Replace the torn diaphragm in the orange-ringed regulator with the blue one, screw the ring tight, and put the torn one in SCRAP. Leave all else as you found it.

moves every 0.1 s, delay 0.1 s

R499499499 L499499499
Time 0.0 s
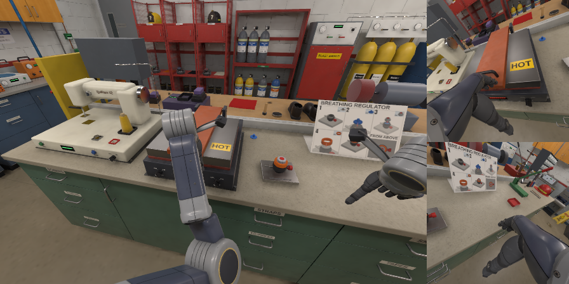C534 R605593325495598521592496538096t515488623i521606624m504606625r487607622l472604602e630555243 L489596366518598505525500403096t515512623i521394624m504394625r487393622l472396602e502602288 E505534

E490505
E465517
E434531
E413541
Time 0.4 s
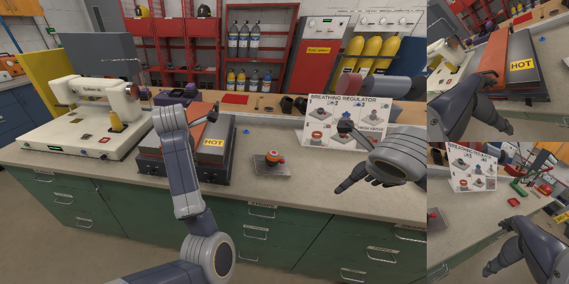C536 R597592334494598521589496545096t515488623i521606624m504606625r487607622l472604602e629555253 L478595365517598506533500406096t515512623i521394624m504394625r487393622l472396602e497601288 E500537

E412542
E432533
hold
L499500498
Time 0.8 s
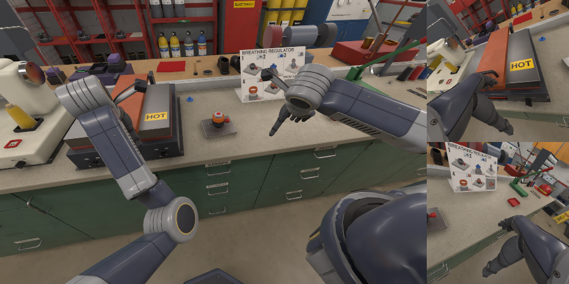C546 R556589361487598517569496573096t515488623i521606624m504606625r487607622l472604602e613552296 L434592350514598512563500422096t515512623i521394624m504394625r487393622l472396602e478598284 E480546

hold
hold
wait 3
R499497498 L499497499
R499491498e500492501 L499491499e500491500
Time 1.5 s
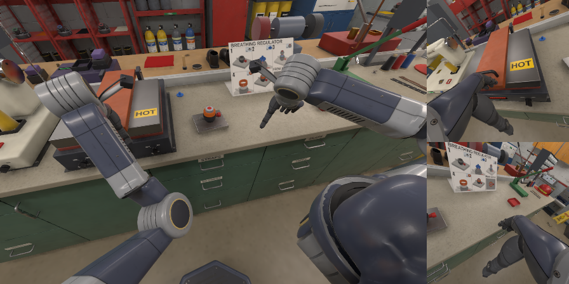C547 R552588363486598517566496575096t515488623i521606624m504606625r487607622l472604602e611551300 L430592348513598512566500425096t515512623i521394624m504394625r487393622l472396602e476597284 E478547

R499483499e500483501 L499483498e500483499
R499476498e500478501 L500477498e500478500
R500473498e499477501 L500474498e499476502
R500473498e499477501 L499473499e499475503
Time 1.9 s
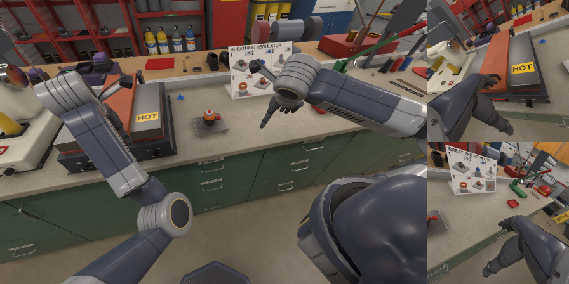C547 R552588363486598517566496575096t515488623i521606624m504606625r487607622l472604602e611551300 L430591348513598512566500425096t515512623i521394624m504394625r487393622l472396602e476597284 E478547

R499477499e499479501 L499477499e500478501
R499480499e500481501 L500481498e500481500
R499485499e500483500 L500485498e500484498
R500492498e500489500 Le500491497
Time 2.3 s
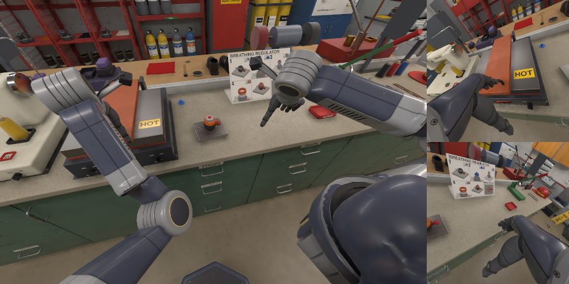C547 R552587363486598517566496575096t515488623i521606624m504606625r487607622l472604602e611551300 L430590348513598512566500425096t515512623i521394624m504394625r487393622l472396602e476596284 E478547

hold
L499500499
R499499499
hold
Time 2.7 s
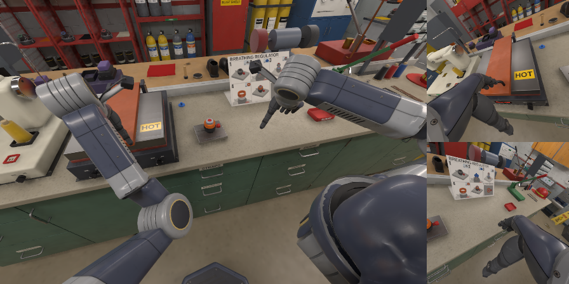C547 R552589363486598517566496575096t515488623i521606624m504606625r487607622l472604602e611551300 L430592348514598512566500425096t515512623i521394624m504394625r487393622l472396602e476598284 E478547

hold
Lr500501500
Li501500500m501500500r500518501l500505503
Li502500500r500547490l503533506
Li502500500m502500500r502561461l507560489
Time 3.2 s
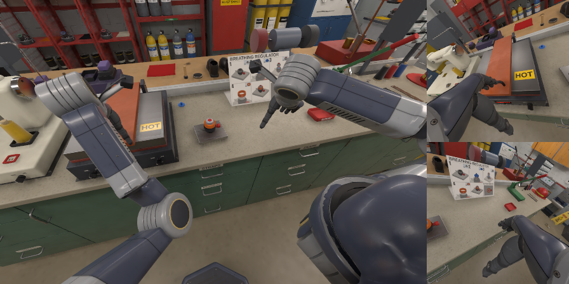C547 R552588363486598517566496575096t515488623i521606624m504606625r487607622l472604602e611551300 L430592348513598512566500425096t515512623i521394624m504394625r487399622l472397603e476597284 E478547

Lr503541450l507555459
Lr502515460l502526455
Ll501504474
Ll500499491
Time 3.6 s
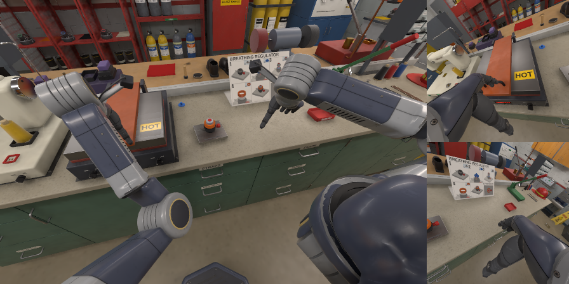C547 R552588363486598517566496575096t515488623i521606624m504606625r487607622l472604602e611551300 L430592348513598512566500425096t515512623i523394624m506394625r490459573l479462570e476597283 E478547

Lr500500498l501500496
Ri499500500m500495500r500499500
Ri497500500m500471496r500482501l500495503
Ri496500500m501447477r501452490l503467506
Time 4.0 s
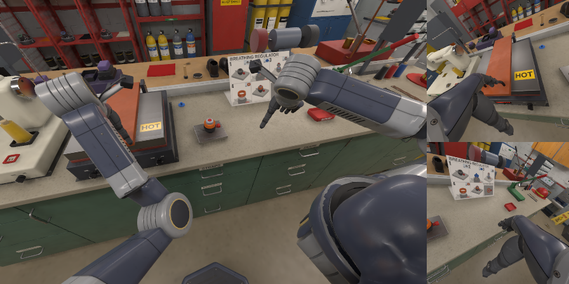C547 R552588363486598517566496575096t515488623i521606624m504605625r487606622l472604602e611551300 L430592348513598512566500425096t515512623i523394624m506394625r490460567l479461560e476597284 E478547

Ri495500500m502449460r502439461l507440489
Rm502472457r502459450l507445459
Rm501491473r501485464l502474455
Rm500499490r501498483l501496472
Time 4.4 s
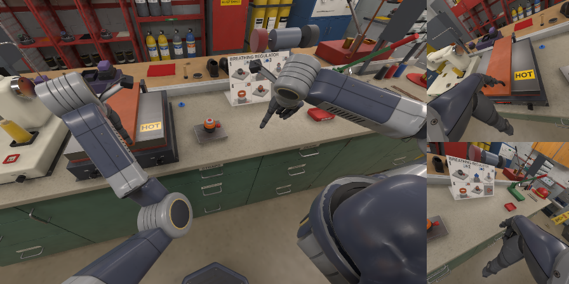C547 R552588363486598517566496575073t515488623i515605624m506545585r489541585l478542589e611551300 L430592348513598512566500425096t515512623i523394624m506394625r490460566l479461560e476597284 E478547

Rm500499497l500500493
Rr500501496l501500498
Rr500500498l501500498 B501499500
Rr500500498 B505496499
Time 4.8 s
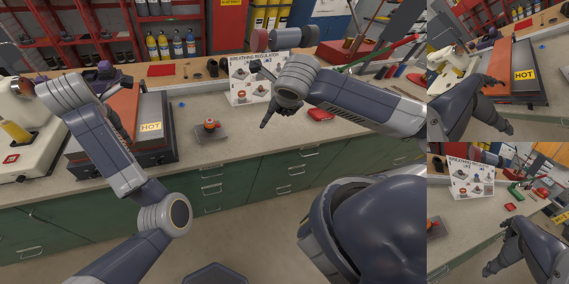C547 R552588363486598517566496575072t515488623i515605624m506543575r490540568l479538562e611551300 L430592348513598512566500425096t515512623i523394624m506394625r490460566l479461560e476597284 E478547

Rr500500499l500500499 B512489496
Rl500501499 B520481494
B527475492
B534469490
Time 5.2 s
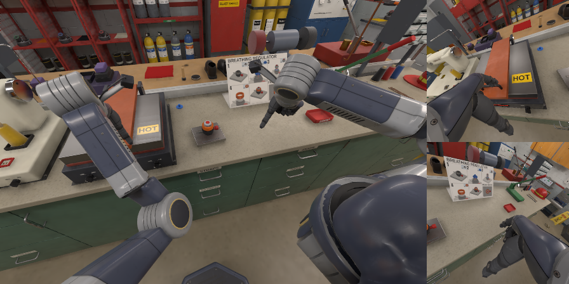C546 R552588364487598517566496575072t515488623i515605624m506543574r490540566l479539560e612551302 L430592349514598513566501425096t515512623i523394624m506394625r490460566l479461560e477598286 E478547

B540463488
B544459487
B546457486
B547456485
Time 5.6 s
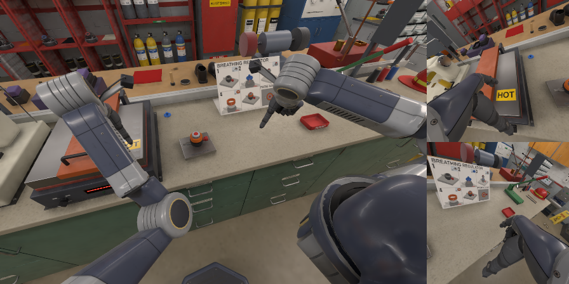C547 R552589363486598517566496575072t515488623i515605624m506543574r490540566l479539559e611551300 L430592348514598512566500425096t515512623i523394624m506394625r490460566l479461560e476597284 E478547

B548456485
B547457486
B544459487
B540462488
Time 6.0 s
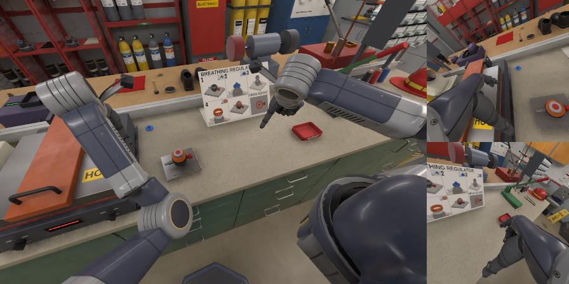C547 R552589363486598517566496575072t515488623i515605624m506543574r490540566l479539559e611551299 L430592348513598512566500425096t515512623i523394624m506394625r490460566l479461560e476597283 E478547

B535467489
B529473491
B522480493
B514487496
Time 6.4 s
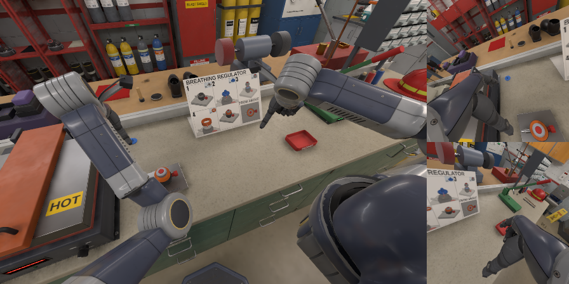C547 R552589362486598517566497575072t515488623i515605624m506543574r490540566l479539559e611551298 L429592347513598512566500425096t515512623i523394624m506394625r490460566l479461560e476597282 E478547

B507494498
hold
hold
hold
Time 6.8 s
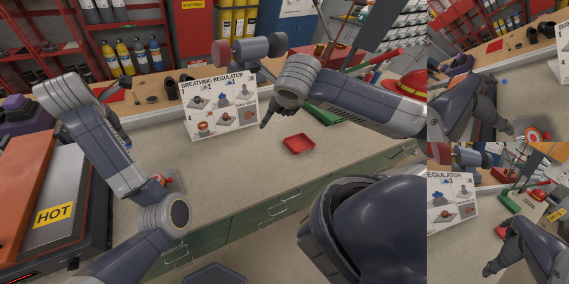C547 R552588362486598517566496575072t515488623i515605624m506543574r490540566l479539559e611551299 L429592347513598512566500425096t515512623i523394624m506394625r490460566l479461560e476597283 E478547

hold
L501500501
hold
hold
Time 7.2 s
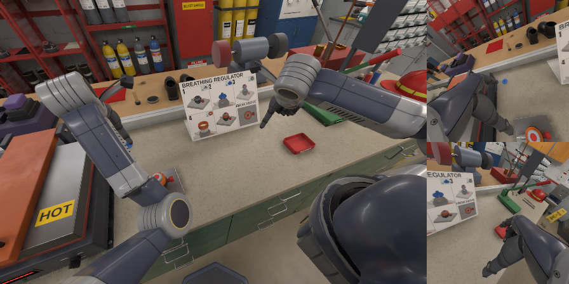C547 R552589363486598517566496575072t515488623i515605624m506543574r490540566l479539559e611551300 L430592348513598512566500425096t515512623i523394624m506394625r490460566l479461560e476597284 E478547

hold
hold
hold
hold
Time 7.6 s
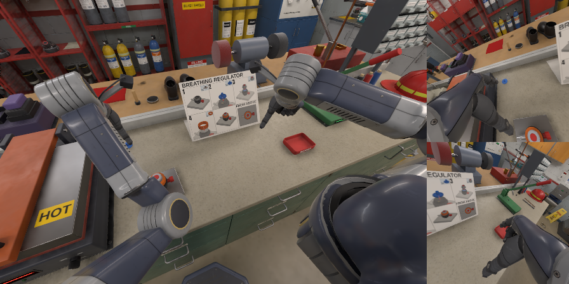C547 R552588363486598517566496575072t515488623i515605624m506543574r490540566l479539559e611551300 L430592348514598512566500425096t515512623i523394624m506394625r490460566l479461560e476597284 E478547

hold
hold
hold
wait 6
L500498499500501500500
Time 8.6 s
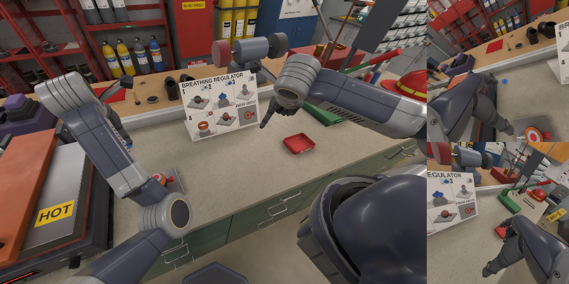C547 R552588363486598517566496575072t515488623i515605624m506543574r490540566l479539559e611551300 L430592348513598512566500425096t515512623i523394624m506394625r490460566l479461560e476597284 E478547

L502496502501503501500
L505493505502507502500e496500502
L509489508502511504500e492500503
L512486510502515505500e489499505
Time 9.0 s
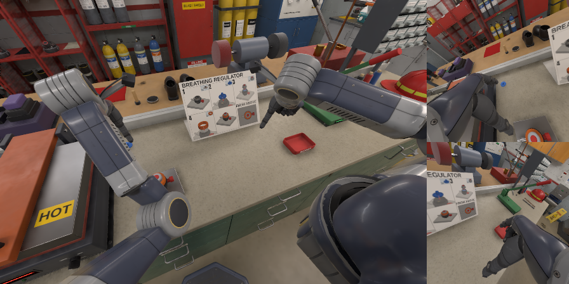C547 R552588363486598517566496575072t515488623i515605624m506543574r490540566l479539559e611551300 L431590350512598513560503420096t515512623i523394624m506394625r490460566l479461560e475597284 E478547

L516484512503518507500e489498505
L519482514504521509500e487498506
L523481514503525510500e484497507
L526482513503528512500e482497507
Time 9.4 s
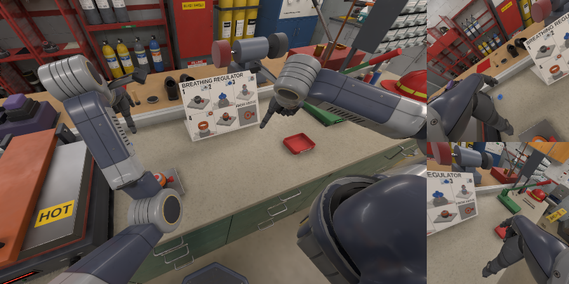C547 R552589363486598517566496575072t515488623i515605624m506543574r490540566l479539559e611551300 L439582356504599514532512406096t515512623i523394624m506394625r490460566l479461560e471597286 E478547

L528483512503530514500e480497507
L529487509502533515500e477496507
L530492506500535516500e475495507
L530497504499536518500e473495506
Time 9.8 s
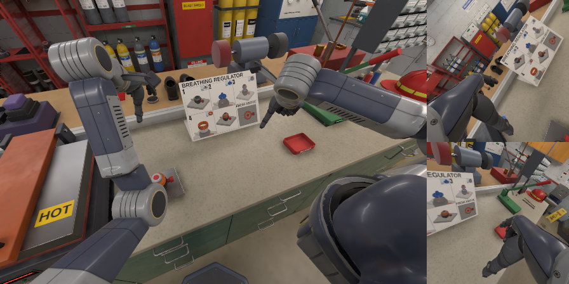C547 R552589363486598517566496575072t515488623i515605624m506543574r490540566l479539559e611551300 L451576362489598518482516403096t515512623i523394624m506394625r490460566l479461560e462595289 E478547

L528504501498537518500e472495505
L525511497496537518500e471495504
L521517494495538517500e470494503
L516523491493538515500e469494501
